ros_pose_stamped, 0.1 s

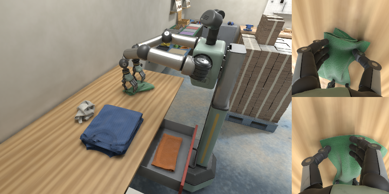R 612 -92 886, -18 -1 -98, -98 -2 18, 48, tips 0 -34 145, 23 32 147, 0 31 147, -23 32 147. L 597 106 891, -24 -1 -97, 97 2 -24, 62, tips 0 42 145, 23 -38 147, 0 -38 147, -23 -38 147. Base. Camera 10 1190 1635, 32 -77 -55, -92 -40 3
right_pose: {position: {x: 0.6123, y: -0.0921, z: 0.8863}, orientation: {x: 0.713, y: -0.695, z: -0.063, w: 0.066}}
right_gripper: {position: 0.0482}
right_thumb: {thumb_x: 0.0000, thumb_y: -0.0344, thumb_z: 0.1446}
right_index: {index_x: 0.0230, index_y: 0.0315, index_z: 0.1467}
right_middle: {middle_x: 0.0000, middle_y: 0.0315, middle_z: 0.1468}
right_ring: {ring_x: -0.0230, ring_y: 0.0317, ring_z: 0.1467}
left_pose: {position: {x: 0.5966, y: 0.1063, z: 0.8907}, orientation: {x: -0.696, y: -0.708, z: 0.089, w: 0.084}}
left_gripper: {position: 0.0621}
left_thumb: {thumb_x: 0.0000, thumb_y: 0.0418, thumb_z: 0.1446}
left_index: {index_x: 0.0230, index_y: -0.0379, index_z: 0.1469}
left_middle: {middle_x: 0.0000, middle_y: -0.0380, middle_z: 0.1467}
left_ring: {ring_x: -0.0230, ring_y: -0.0384, ring_z: 0.1468}
base: {forward: 0.0000, left: 0.0000, turn_left: 0.000}

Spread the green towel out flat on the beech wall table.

right_pose: {position: {x: 0.6236, y: -0.0911, z: 0.8857}, orientation: {x: 0.713, y: -0.696, z: -0.060, w: 0.065}}
right_gripper: {position: 0.0452}
right_thumb: {thumb_x: 0.0000, thumb_y: -0.0318, thumb_z: 0.1442}
right_index: {index_x: 0.0230, index_y: 0.0291, index_z: 0.1462}
right_middle: {middle_x: 0.0000, middle_y: 0.0291, middle_z: 0.1463}
right_ring: {ring_x: -0.0230, ring_y: 0.0303, ring_z: 0.1462}
left_pose: {position: {x: 0.6054, y: 0.1067, z: 0.8898}, orientation: {x: -0.696, y: -0.708, z: 0.088, w: 0.084}}
left_gripper: {position: 0.0734}
left_thumb: {thumb_x: 0.0000, thumb_y: 0.0498, thumb_z: 0.1445}
left_index: {index_x: 0.0230, index_y: -0.0417, index_z: 0.1469}
left_middle: {middle_x: 0.0000, middle_y: -0.0407, middle_z: 0.1467}
left_ring: {ring_x: -0.0230, ring_y: -0.0412, ring_z: 0.1468}
base: {forward: 0.0000, left: -0.0001, turn_left: 0.000}
